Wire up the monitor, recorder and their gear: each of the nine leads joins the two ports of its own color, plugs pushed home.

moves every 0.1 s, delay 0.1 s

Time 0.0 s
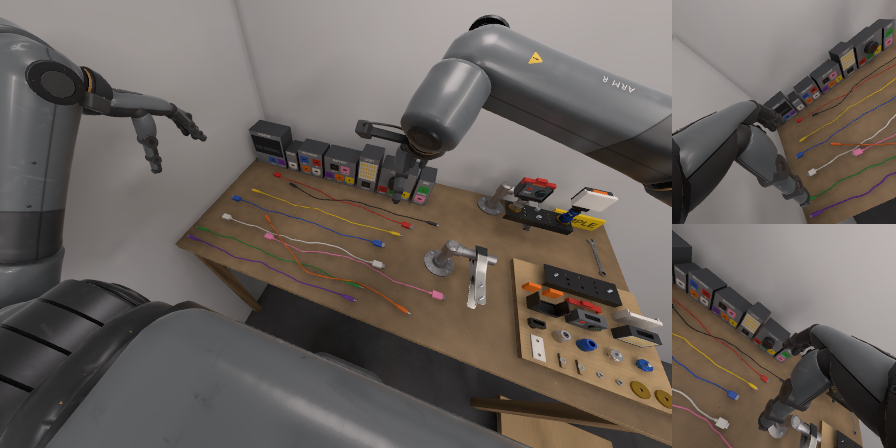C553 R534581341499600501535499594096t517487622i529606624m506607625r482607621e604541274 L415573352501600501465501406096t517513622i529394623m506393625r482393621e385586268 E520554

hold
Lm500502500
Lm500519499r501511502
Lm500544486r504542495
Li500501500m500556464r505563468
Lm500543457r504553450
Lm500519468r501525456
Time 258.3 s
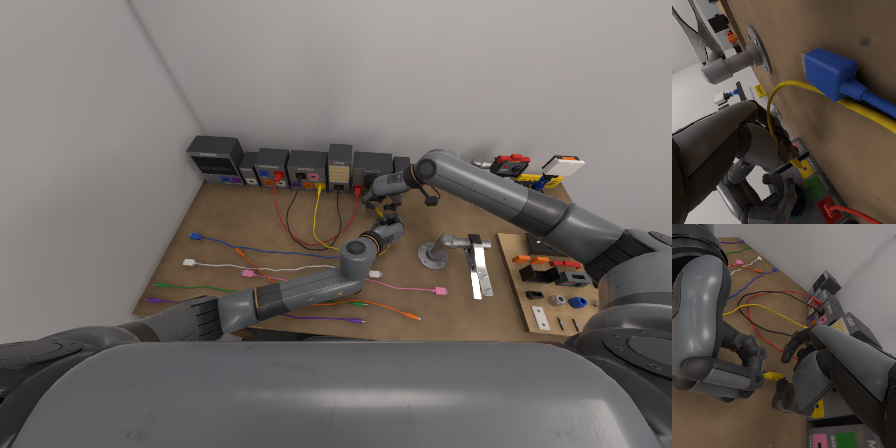C557 R532641354494600499403494524013t517526607i526567609m506544575r487540567e609577279 L537643343502532595401488506000t527460623i524449618m506465576r488467568e432616266 E500558

R500505499499500500500
R500508500
R499509500500499500500
R500507499
R500503499
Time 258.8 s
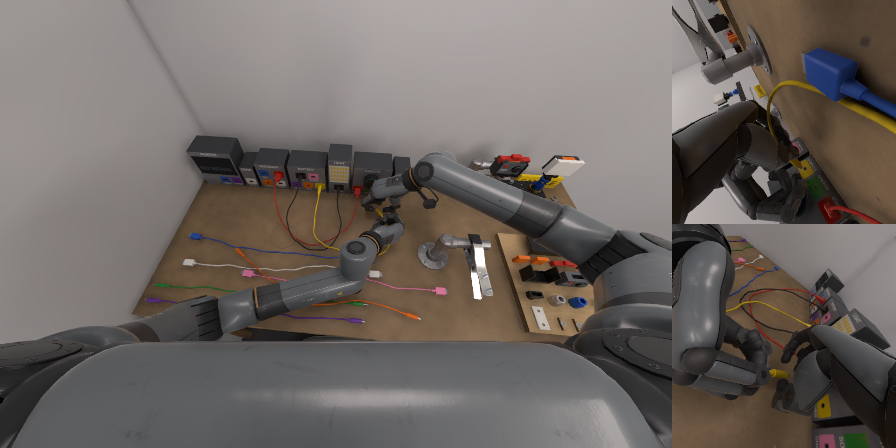C557 R532644353494600498403494523013t517526607i526567609m506544575r487540567e608578279 L537643343502532595401488506000t527460623i524449618m506465576r488467568e432616266 E500558

R500501500
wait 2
Rt500503500i500497500
Rt500505500i499495500
hold
Ri499495500
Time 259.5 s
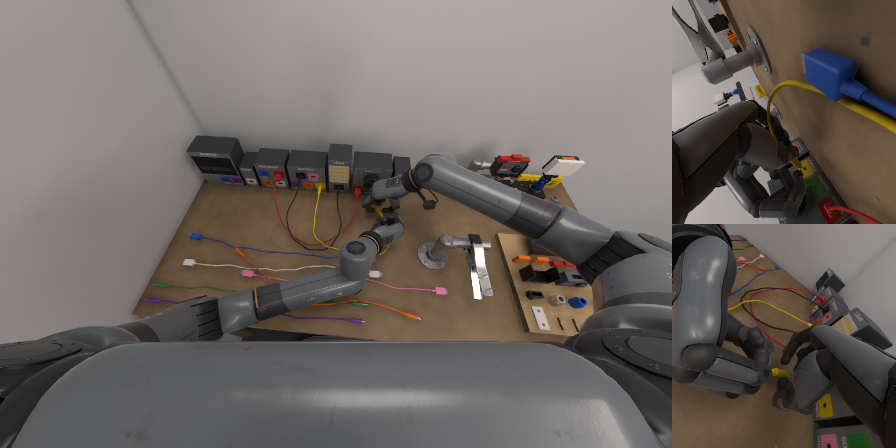C557 R532645353494600498403494523008t517529607i525563609m506544575r487540567e608579279 L537643343502532595401488506000t527460623i524449618m506465576r488467568e432616266 E500558

Ri499495500
Rt500501500i499495500
Rt500502500i500495500
Rt500503500i500495500
Rt500504500i500495500
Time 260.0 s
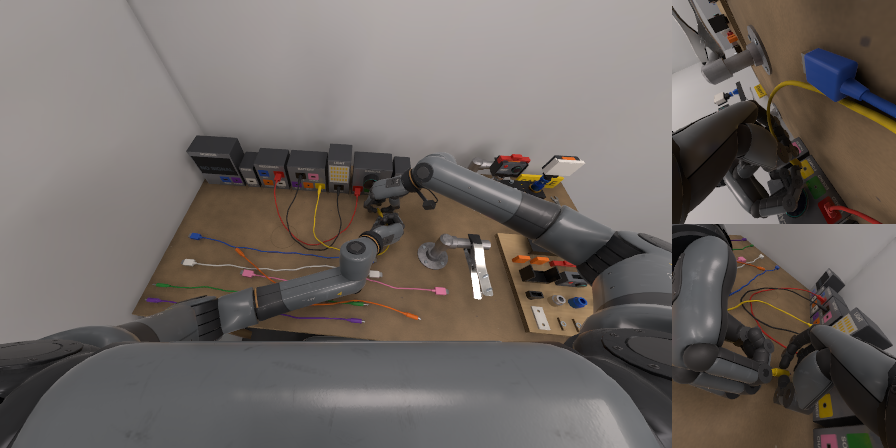C557 R532645353494600498403494523002t517532608i525556609m506544575r487540567e608579279 L537643343502532595401488506000t527460623i524449618m506465576r488467568e432616266 E500558

Rt500499500i500499499
Rt501502499i500498498m500500499r500500499
Rt501503498i500497497m500500497r500500497
hold
Rt501504498i500496498m500500497r500500497
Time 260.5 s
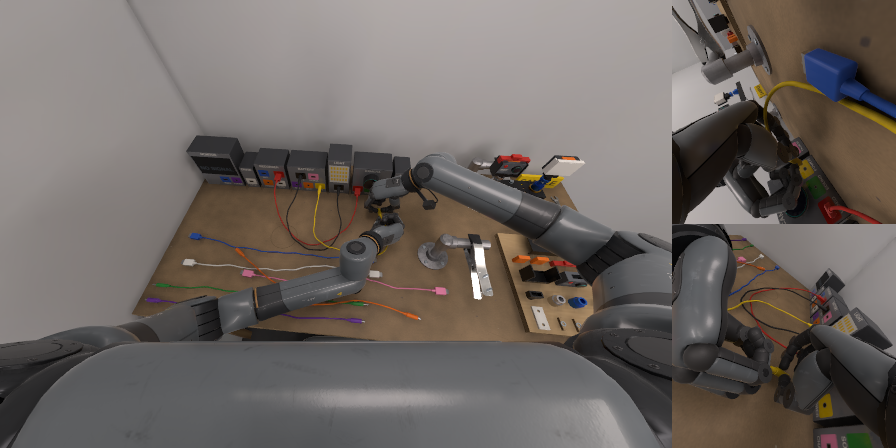C557 R532645353494600498403494523000t517533607i525554609m506544573r487540565e608579279 L537643343502532595401488506000t527460623i524449618m506465576r488467568e432616266 E500558

Rm500500497r500500497
Rm500500497r500500497
Rm500500497r500500497
Lt498510501i500497503
Rm500500497r500501498 Lt498516501i501485506
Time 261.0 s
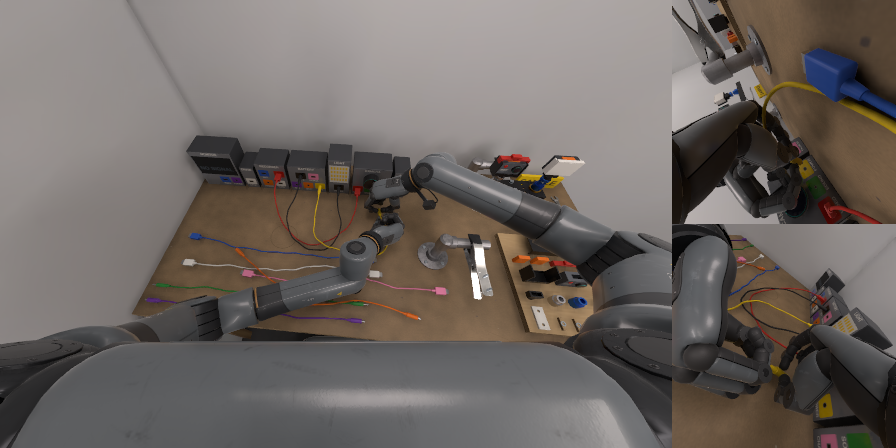C557 R532645353494600498403494523000t517533607i525554609m506544568r487540560e608579279 L537643343502532595401488506000t527460623i524449618m506465576r488467568e432616266 E500558

Li501485505
Lt499513500i501487503
Rm500501499r500501499 Lt500504499i501488501
Lt500501500i501491501
Lt500498500
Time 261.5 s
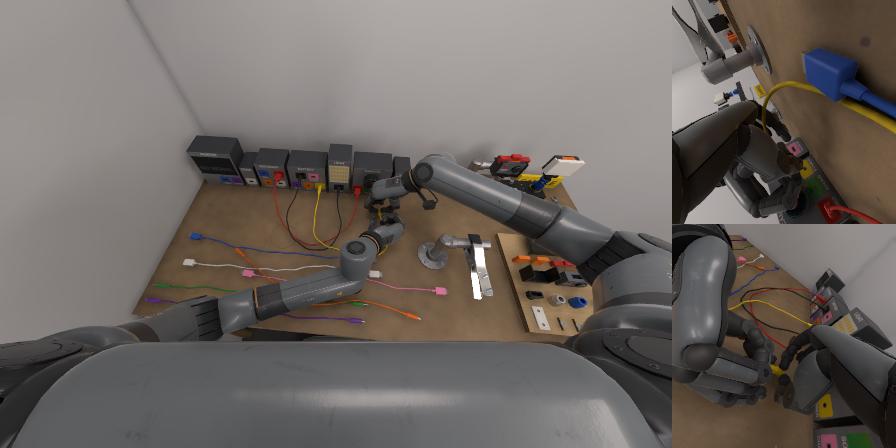C557 R532645353494600498403494523000t517533607i525554609m506544566r487542558e608579279 L537643343502532595401488506013t525477624i526430624m506465576r488467568e432616266 E500558

hold
hold
hold
L499498500496499499500
L497495500491498497500
L494491501485497495500
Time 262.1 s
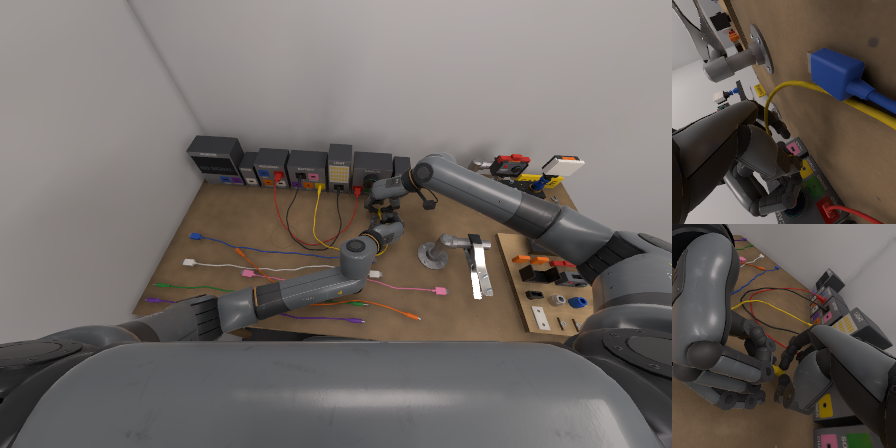C557 R532645353494600498403494523000t517533607i525554609m506545565r487542558e608579279 L537643343502536593401490506013t525476624i526426625m506465576r488467568e431616267 E500558

L493489501480496493500
L494493504481497494500
L495497507485497495500e495490517
L497500506491498497500e497493511
L499501503
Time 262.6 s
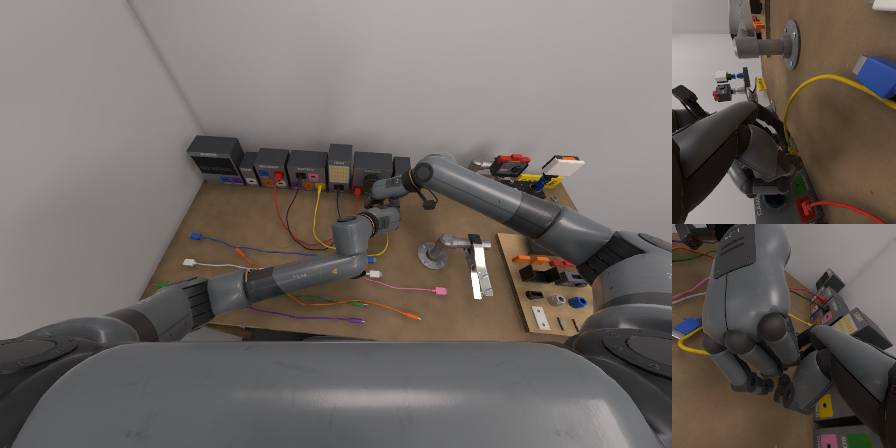C557 R532645353494600498403494523000t517533607i525554609m506545565r487542558e608579279 L534640345502562579400501501013t525476624i526426625m506465576r488467568e428612274 E500558

L500501501
hold
hold
hold
L500500502
hold
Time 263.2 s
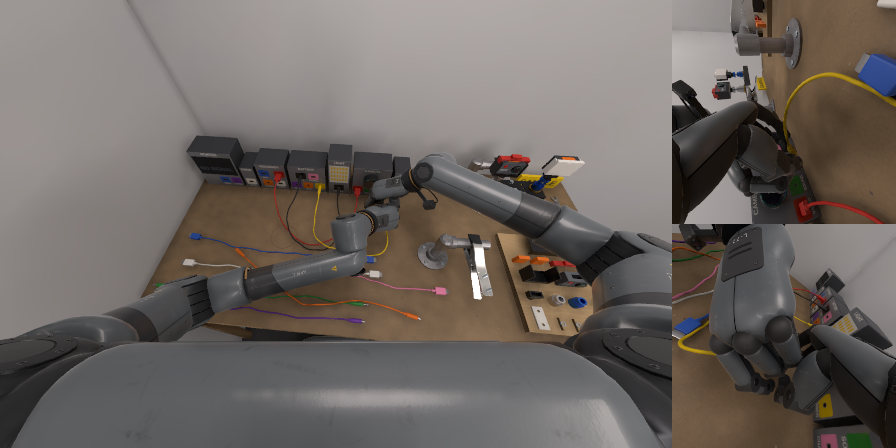C557 R532645353494600498403494523000t517533607i525554609m506545565r487542558e608579279 L534641345502563578400502501013t525476624i526426625m506465576r488467568e427611275 E500558

L500499502
hold
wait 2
Lt500485500i499507501
Lt501479497i499516496
Li499516496
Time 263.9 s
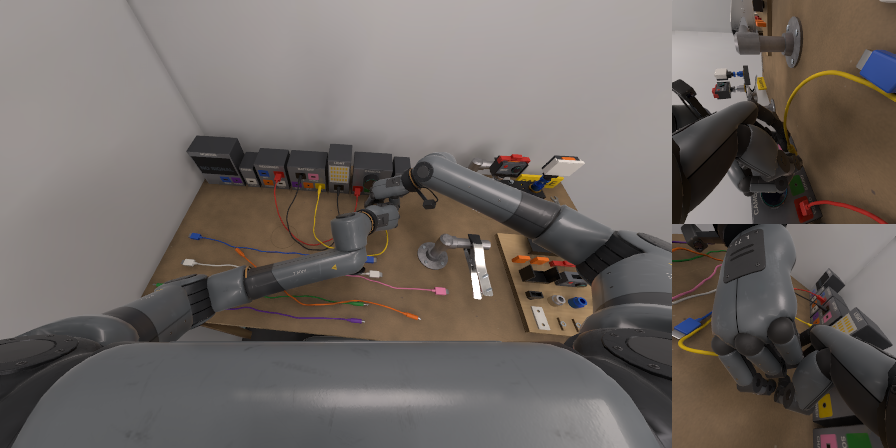C557 R532645354494600498403494523000t517533607i525554609m506545565r487542558e608579280 L534641346502563578400502502011t525473624i526427625m506465576r488467568e427611275 E500558

Li499516495
Li499515494
L500500500t500491497
Lt500486496i499513494
Lt500481493
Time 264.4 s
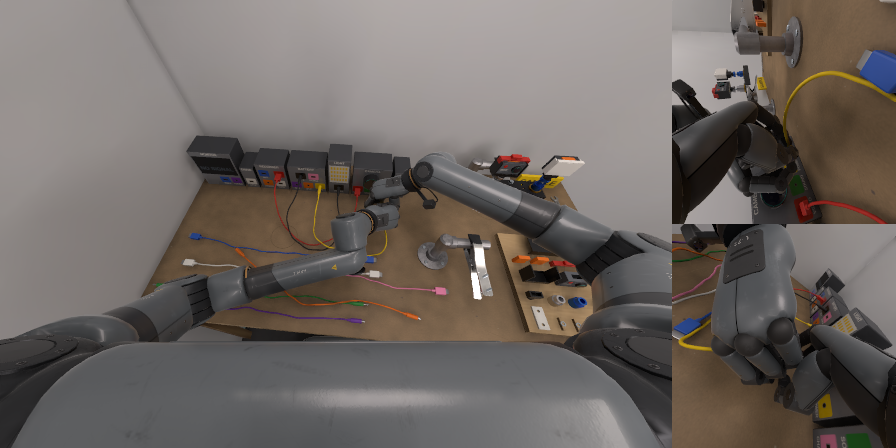C557 R532645354493600498403494523000t517533607i525554609m506545565r487542558e608579280 L534641346502563578400502501000t525461623i525443622m506465576r488467568e427611275 E500558

Lt500476490
Lt500473487
Lt501471485
hold
Rt501505498i500498500
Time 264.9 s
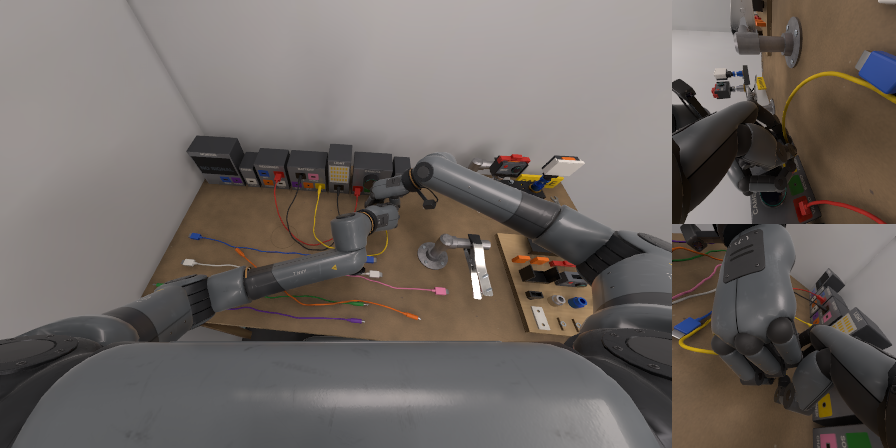C557 R532645354494600498403494523000t517532608i525553608m506545565r487542558e608579280 L534641346502563578400502501000t524456622i525439622m506465576r488467568e427611275 E500558

hold
hold
R499500499t501504498
R499499499t500501500i500499500 L500498500
Rt500499500i500501500
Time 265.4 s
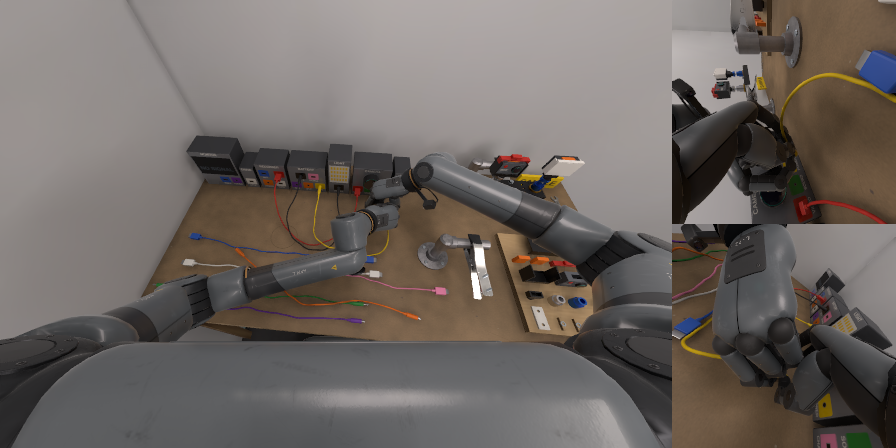C557 R532645353494600498403494523000t517532608i524553609m506545565r487542558e608579279 L534641346502563578400501501000t524453621i525437623m506465576r488467568e427611275 E500558

Rt500498500i500502500 L501498501
R500499500t500497500i500503500 L501498501
R500497500i500503500 L500498500
R500493501t501494500i501508500m500500502r500499502 L500498500
R502487504t501488501i501514500m500499505r500499505
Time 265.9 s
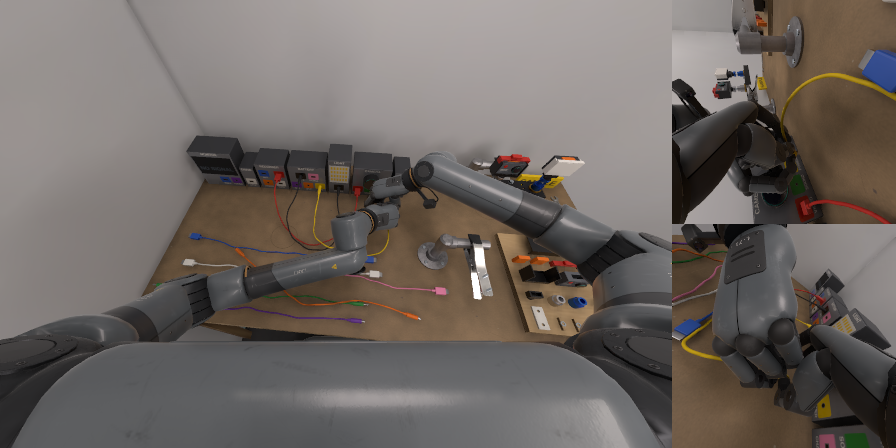C557 R532644353494600498403494523005t516529608i525556609m506545565r487542558e608579279 L534640346502563578400502501000t523452621i525436623m506465576r488467568e427611276 E500558

R514480509t501489499i501513500m500499507r500499505
R528476511500501500500t501496499r500499505
R541478509500505500500t500502499m500500504r500499504
R550483505500510500500m500500503 L501500500501500501500
R553489500500516500500 L501501503504501502500
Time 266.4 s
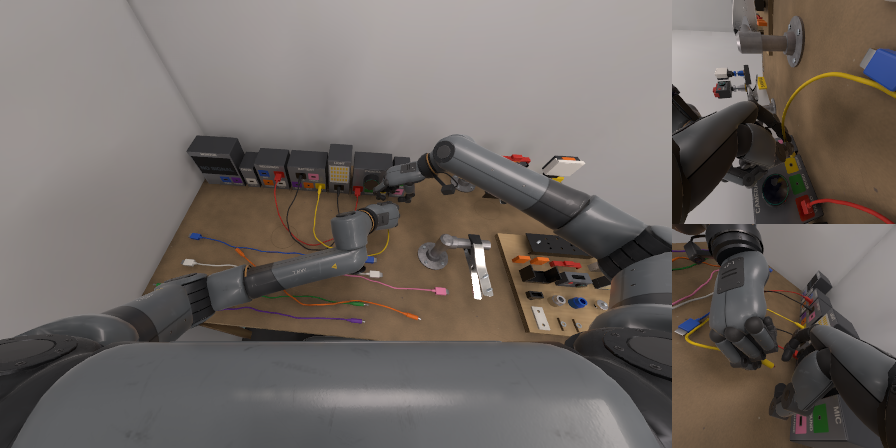C557 R543634357494600498404494526021t517520607i526570609m506544573r487540565e612573277 L534640346502563578400502501000t523452621i525436623m506465576r488467568e428611276 E500558

R551494496500521500500e522477469 L503502507508502502500
R542496495500520500500e518476473 L505504515516502504500
R532497495500516500500 L506506522522503507500
R518499497500510500500 L506509526521504507500
R508501499500504500500 L506512526517503505500
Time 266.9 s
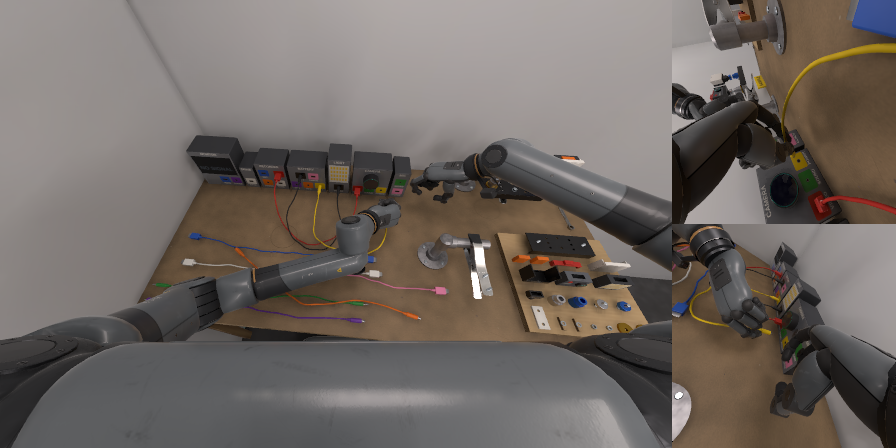C557 R568630356493600501417494556019t517521607i526570609m506544575r487540566e622562263 L536641353501544590400493504000t523452621i525436623m506465576r488467568e432612275 E500558

L503511518510502503500
L501506508
R500500500 L500502502
hold
hold
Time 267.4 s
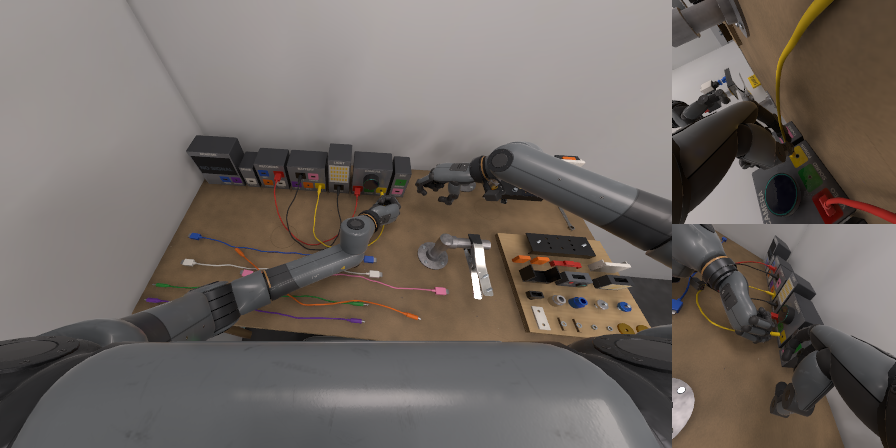C557 R570630356493600501419494559019t517521607i526570609m506544575r487540566e623561262 L538645361502529596401487506000t523452621i525436623m506465576r488467568e438614273 E500558

hold
L499500501500501500500
L497500502499504500500
L497500502498506500500
L497501502498506500500
L497502502498506500500
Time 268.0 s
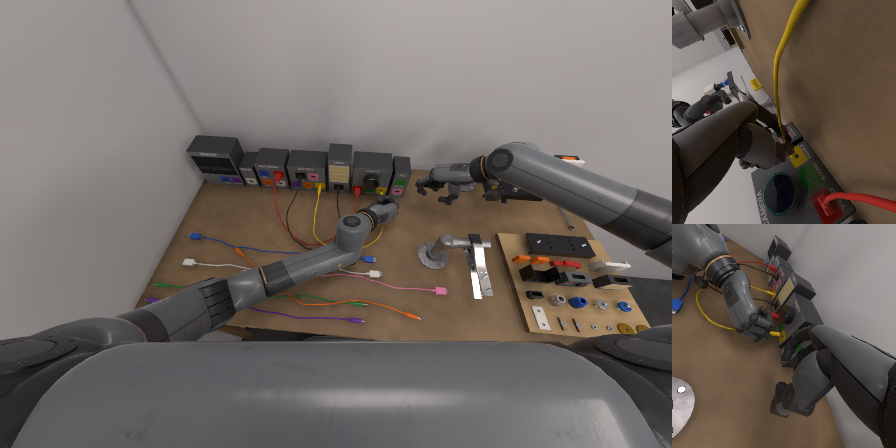C557 R570630356493600501419494559019t517521607i526570609m506544575r487540566e623561262 L537645361507530595401488511000t523452621i525436623m506465576r488467568e435613275 E500558

L497502503498507500500
L498501503499505500500
L499500503
L500500503
L501499504
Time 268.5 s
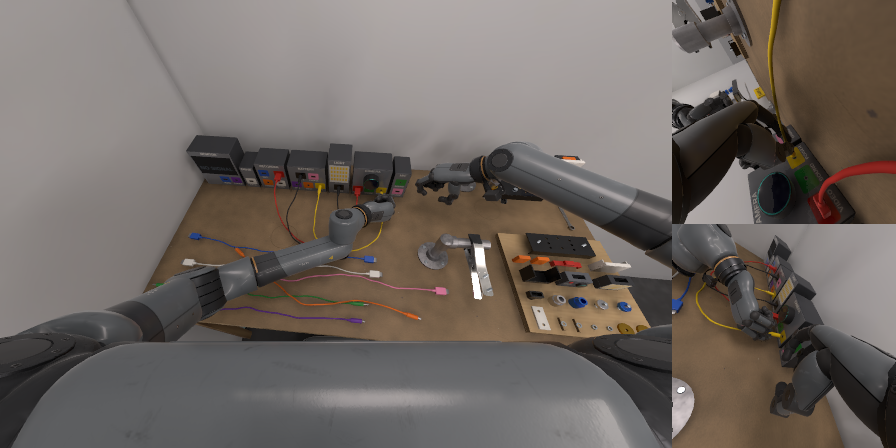C557 R570630356493600501419494559019t517521607i526570609m506544575r487540566e623561262 L536646363515532593403488520000t523452621i525436623m506465576r488467568e432610279 E500558

L501499504
L500500504
L500500503t503508503
hold
Lt502507502
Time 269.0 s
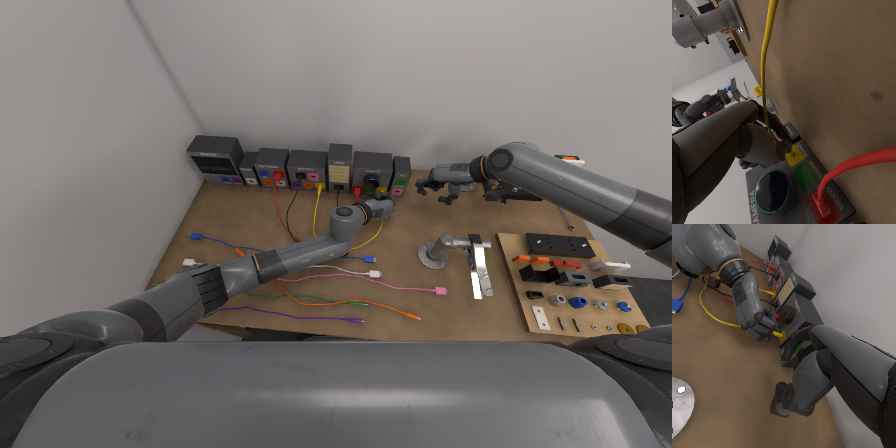C557 R570630356493600501419494559019t517521607i526570609m506544575r487540566e623561262 L537646365515532593403488520000t523448619i525438623m506465576r488467568e433609280 E500558

hold
hold
hold
L500500497t501496499
L500499493
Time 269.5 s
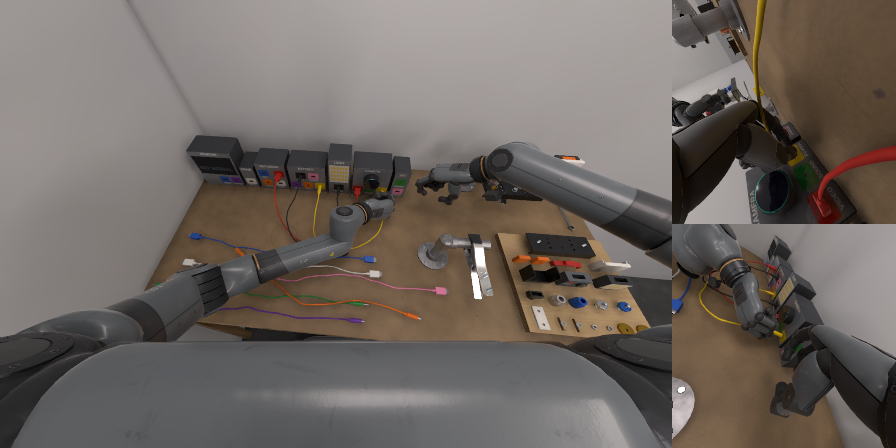C557 R570630356493600501419494559019t517521607i526570609m506544575r487540566e623561262 L537646365515532593403488520000t524459622i524447620m506465576r488467568e433609280 E500558

L500498487
L500497482
L500496479
L500496478
L500495478
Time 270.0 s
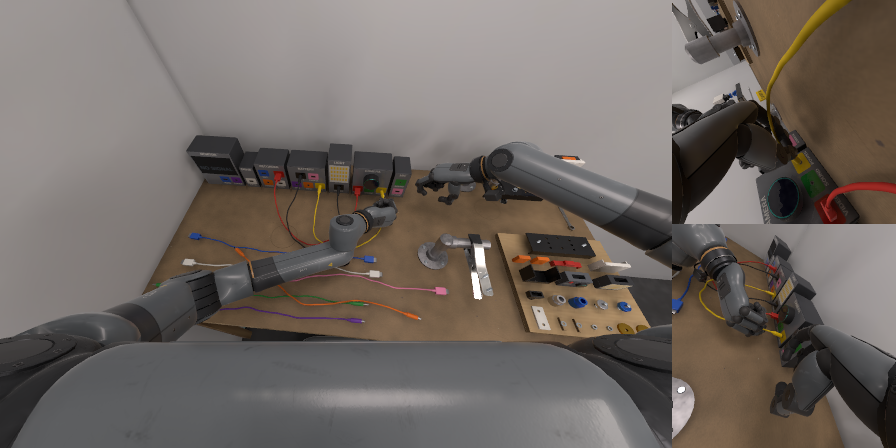C557 R570630356493600501419494559019t517521607i526570609m506544575r487540566e623561262 L537644356515532593403488520000t525459623i524447620m506465576r488467568e430610277 E500558

L500495479
L501496482
L500496486
L500498492
L500499496
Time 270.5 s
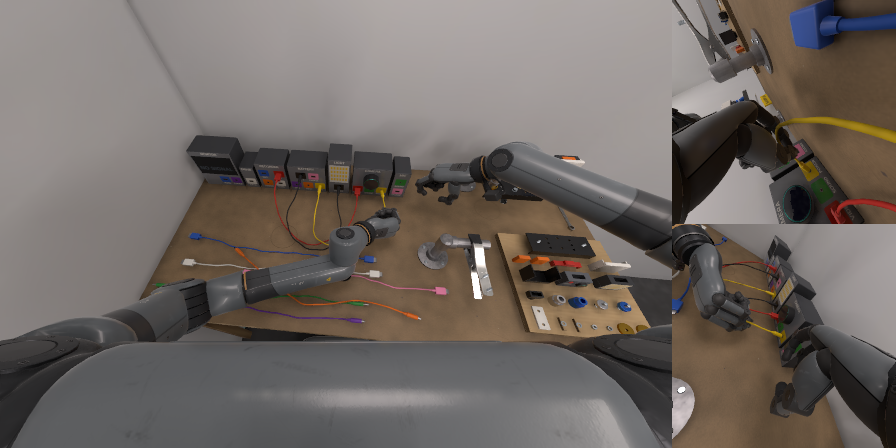C557 R570630356493600501419494559019t517521607i526570609m506544575r487540566e623561262 L537642346515532593403488520000t525459623i524447620m506465576r488467568e426612274 E500558

hold
L500500500
hold
hold
L500500502
L500501504499499500500
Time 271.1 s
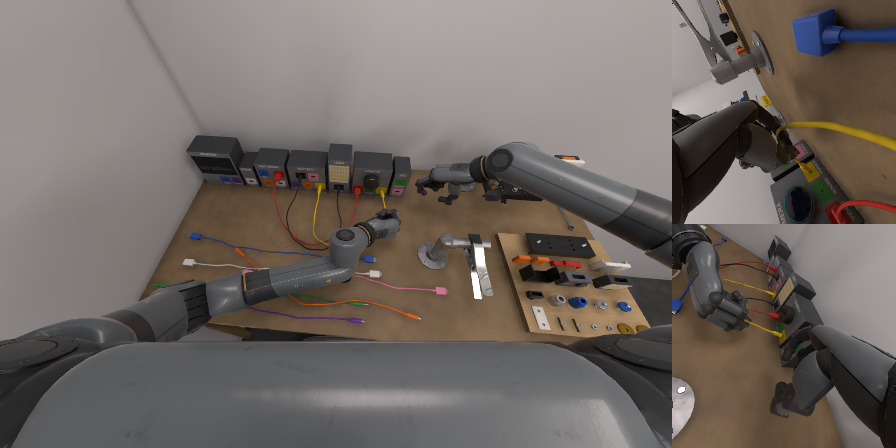C557 R570630356493600501419494559019t517521607i526570609m506544575r487540566e623561262 L537642346515532593403488520000t525459623i524447620m506465576r488467568e426612273 E500558

L501502508498498499500
L501504511498497498500
L501505513497496498500
L502505514497496498500
L501504515497496498500
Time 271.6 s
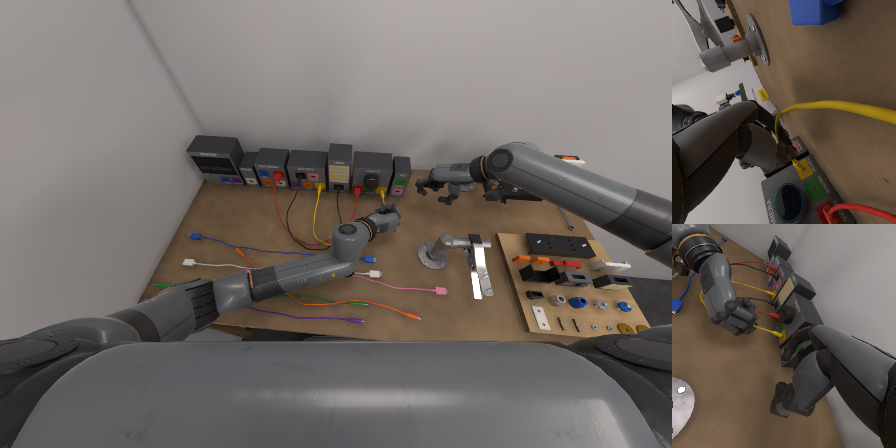C557 R570630356493600501419494559019t517521607i526570609m506544575r487540566e623561262 L537644351511536593402491515000t525459623i524447620m506465576r488467568e429612274 E500558

L501504514497496498500
L501505514498496498500
L502504513498497498500
L501504511
L501503510499499499500
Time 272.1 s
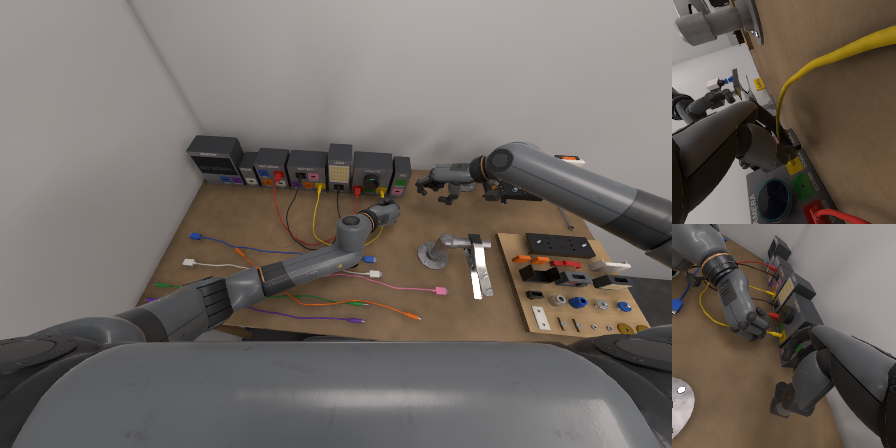C557 R570630356493600501419494559019t517521607i526570609m506544575r487540566e623561262 L538646359507540592401495509000t525459623i524447620m506465576r488467568e435613275 E500558

L500503509
L501502507
L501501505
L500501502
hold
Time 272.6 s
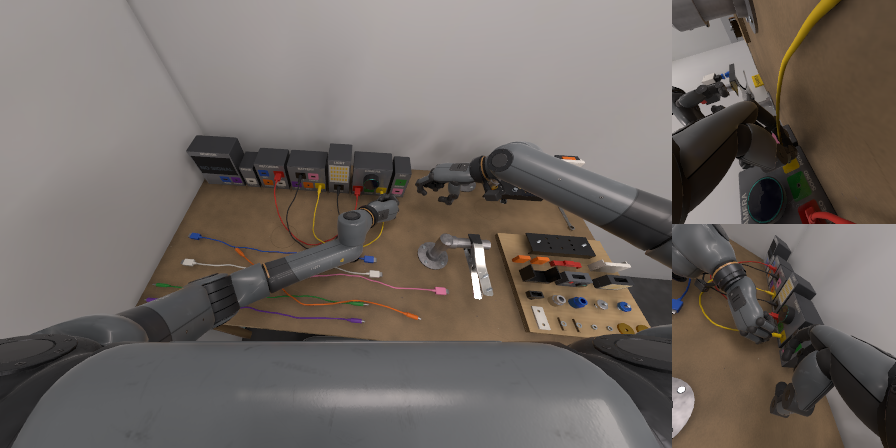C557 R570630356493600501419494559019t517521607i526570609m506544575r487540566e623561262 L539648363506540591400496509000t525459623i524447620m506465576r488467568e438612276 E500558

hold
hold
L499500500
L498502501
L498502502
L499501503
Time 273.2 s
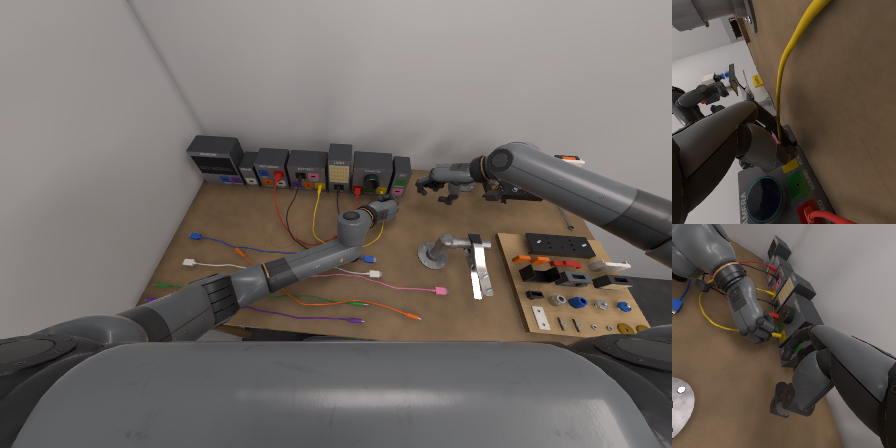C557 R570630356493600501419494559019t517521607i526570609m506544575r487540566e623561262 L538648363506540591400496509000t525459623i524447620m506465576r488467568e438612276 E500558

L499500504
L500500504
L500500504
L501500504
L501500503
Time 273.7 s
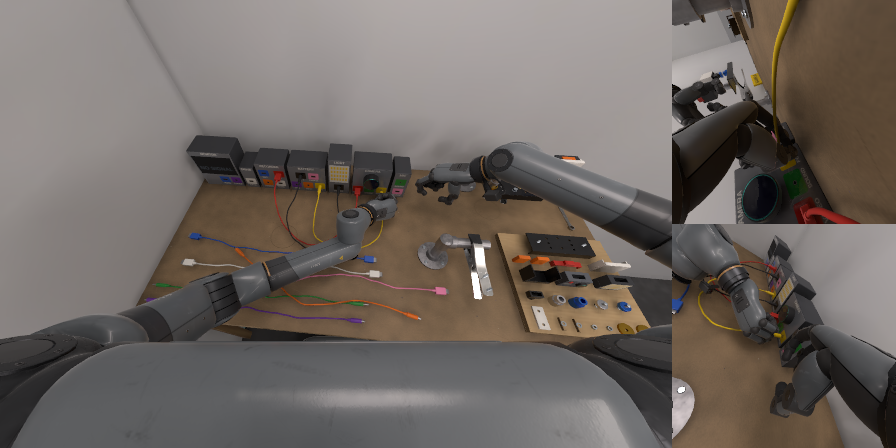C557 R570630356493600501419494559019t517521607i526570609m506544575r487540566e623561262 L538649365506540591400496509000t525459623i524447620m506465576r488467568e439612277 E500558

hold
hold
hold
L499499498
L499499494
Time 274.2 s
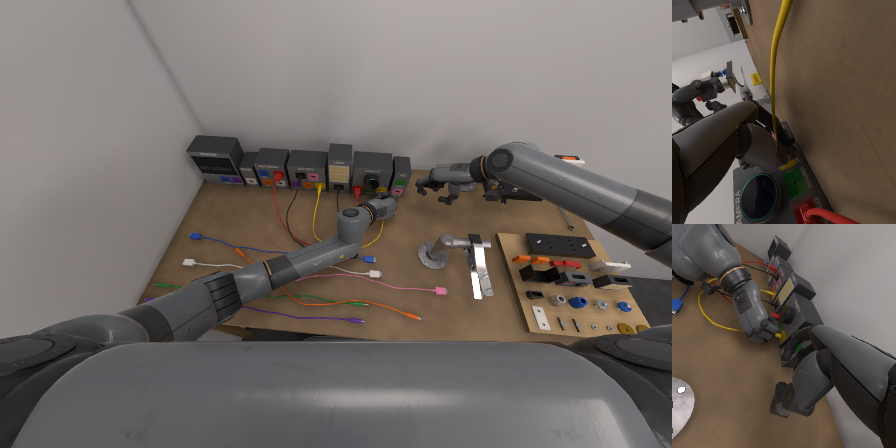C557 R570630356493600501419494559019t517521607i526570609m506544575r487540566e623561262 L538649366506540591400496509000t525459623i524447620m506465576r488467568e439612277 E500558

L499498489
L499496485501500500500
L499494483502500500500
L501492482502500500500
L502490482502500500500
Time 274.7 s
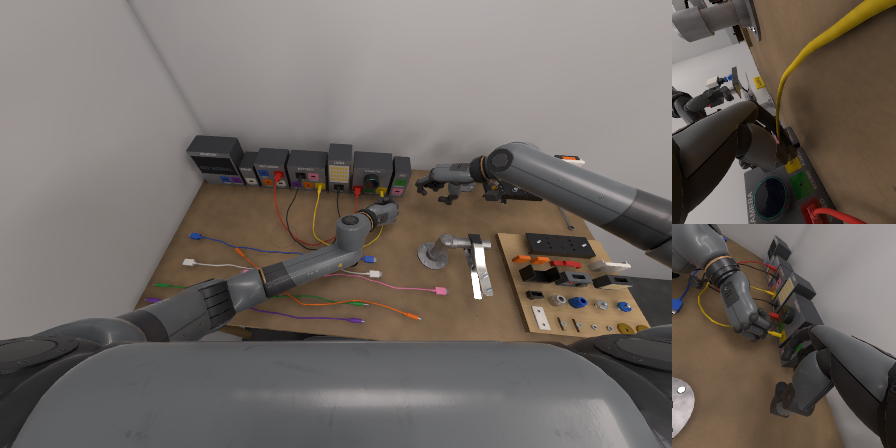C557 R570630356493600501419494559019t517521607i526570609m506544575r487540566e623561262 L538646359506539592400496509000t525459623i524447620m506465576r488467568e436613274 E500558

L502489482502500500500
L501490483502500500500
L501489483503500500500e494502494
L501489483503500499500
L501490484502500500500
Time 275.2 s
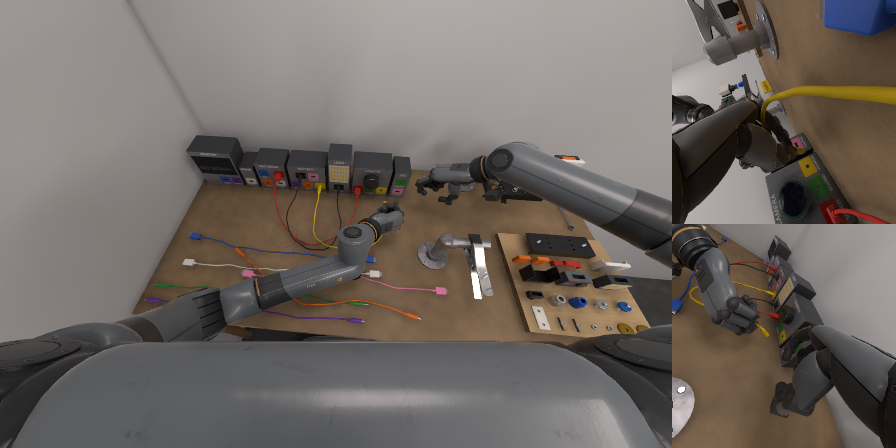C557 R570630356493600501419494559019t517521607i526570609m506544575r487540566e623561262 L539640349507534594400496509000t525459623i524447620m506465576r488467568e433615270 E500558

L501492487502500500500
L501493490
L501496494
L500498497
hold
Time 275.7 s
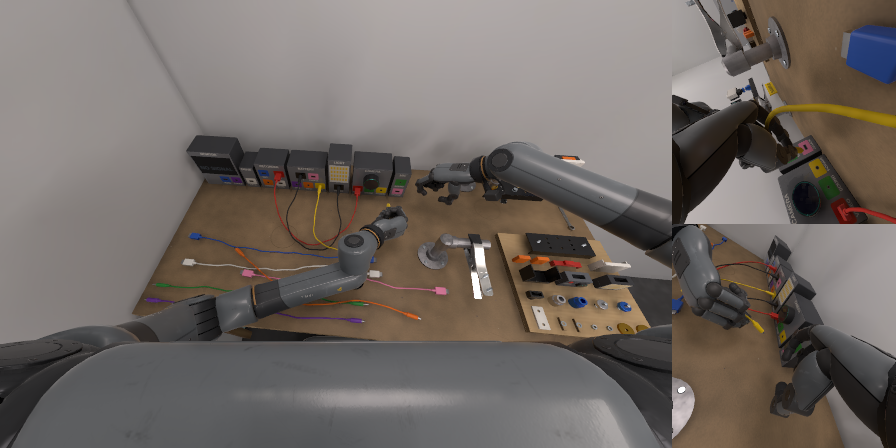C557 R570630356493600501419494559019t517521607i526570609m506544575r487540566e623561262 L539637344507532594400496508000t525459623i524447620m506465576r488467568e431616267 E500558

hold
hold
hold
L500502499
L500505497499500500500
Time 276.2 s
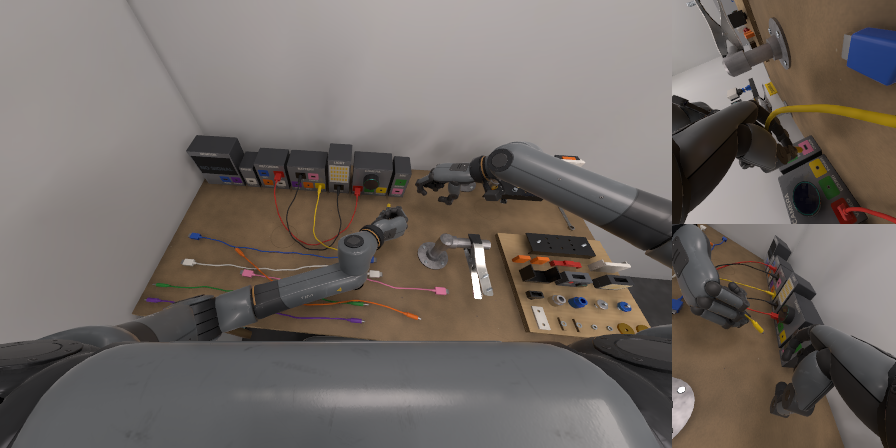C557 R570630356493600501419494559019t517521607i526570609m506544575r487540566e623561262 L539636344507532594400496508000t525459623i524447620m506465576r488467568e431616267 E500558

L499509494497500500500
L498512491495500501500
L498515490494500501500
L498516490494500500500
L498514491494500500500
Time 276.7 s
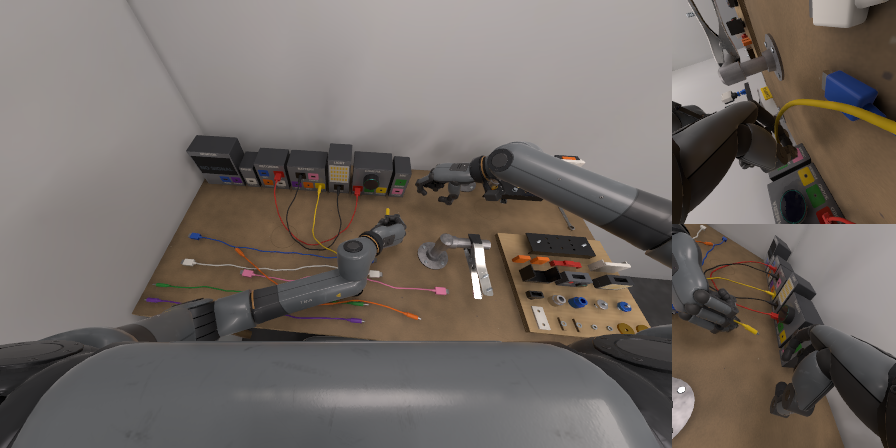C557 R570630356493600501419494559019t517521607i526570609m506544575r487540566e623561262 L538643339506540592400496509000t525459623i524447620m506465576r488467568e430616265 E500558

L499511493496500501500
L499506496498500501500
L499503498
L500501500499500500500
L500500500
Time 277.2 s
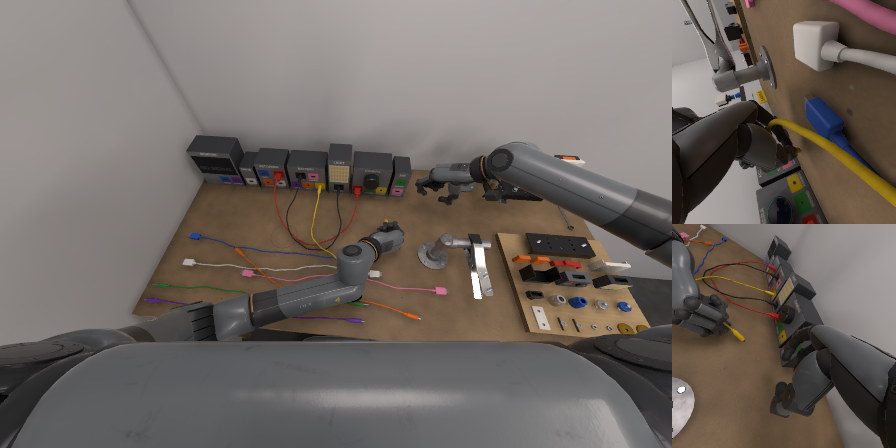C557 R570630356493600501419494559019t517521607i526570609m506544575r487540566e623561262 L538647337506545589401495509000t525459623i524447620m506465576r488467568e430617264 E500558

hold
hold
hold
Lt500512501i501491504
Lt500516501i501485504
Lt500515501i501486504
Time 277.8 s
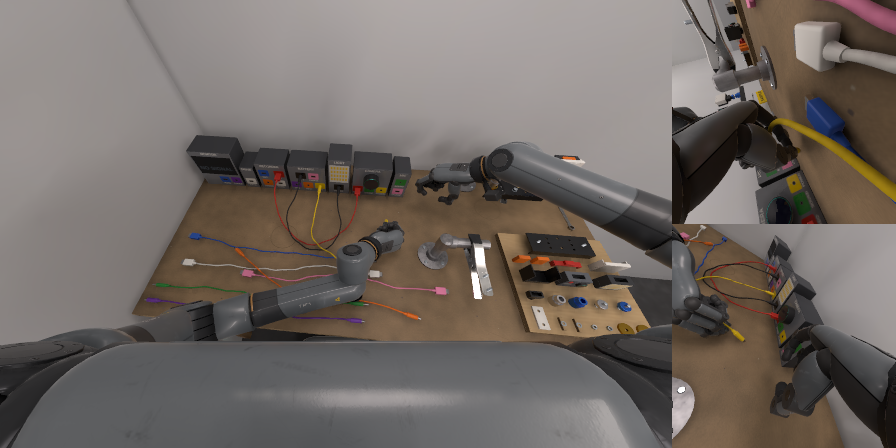C557 R570630356493600501419494559019t517521607i526570609m506544575r487540566e623561262 L538647337506545589401495509000t525461623i524446620m506465576r488467568e430617264 E500558

Li501488502
Li501491501
hold
hold
hold
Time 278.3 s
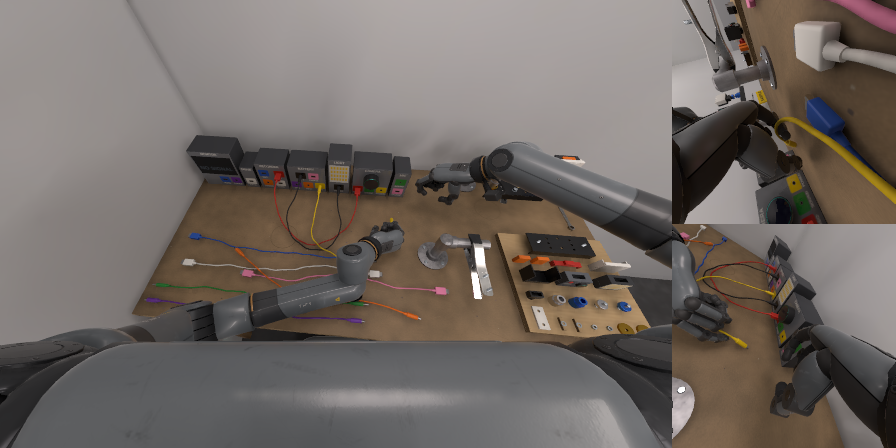C557 R570630356493600501419494559019t517521607i526570609m506544575r487540566e623561262 L538647337506545589401495509013t525475624i526427625m506465576r488467568e430617264 E500558

hold
hold
hold
hold
hold
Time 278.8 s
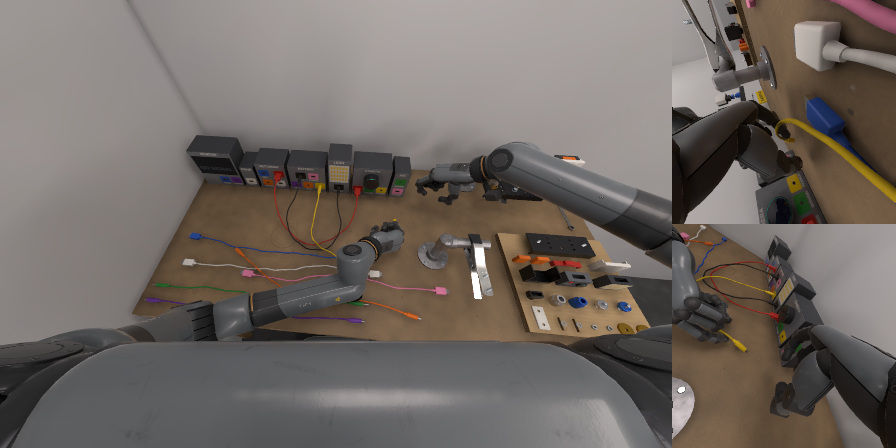C557 R570630356493600501419494559019t517521607i526570609m506544575r487540566e623561262 L538647337506545589401495509014t524476624i526426625m506465576r488467568e430617264 E500558

R498500499500501500500i500499500 L503497495
R495501499500502500500t500505500i499495500 L507491489
R491503498500504500500 L506477483
R486504497500506500500 L500463480
R481506496500508500500t500501500i500499500 L484459484501499499500
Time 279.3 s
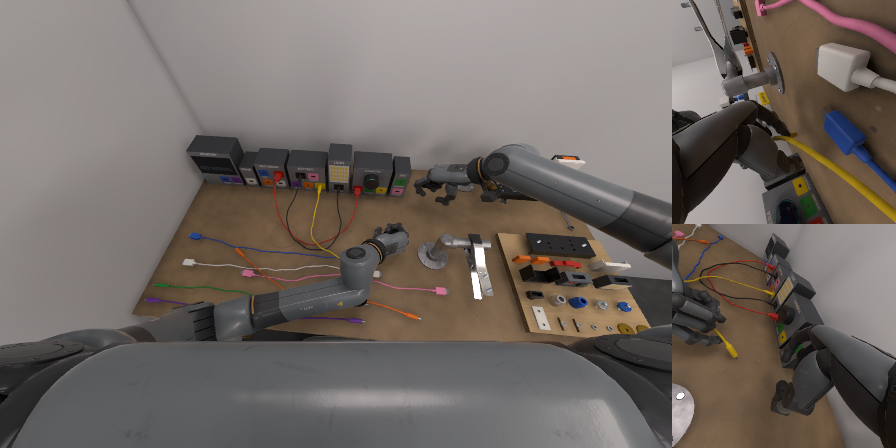C557 R568631355493600501421494562014t517525607i526567609m506544575r487540566e623561261 L540642332506545589401496509014t525476624i526426625m506465576r488467568e430617264 E500558

R477507496500509500500i500498499m500500499 L468462489502499499500e468491499
R473508495500511500500t500499500i500500501m500500501 L455470496503499499500
R471510495500512499500i500499500m500500501 L448478501504499498500
R473512495500511500500t500501500i500501500m500500501 L444485504504499498500
R477514496501509500500 L443489505504499499500
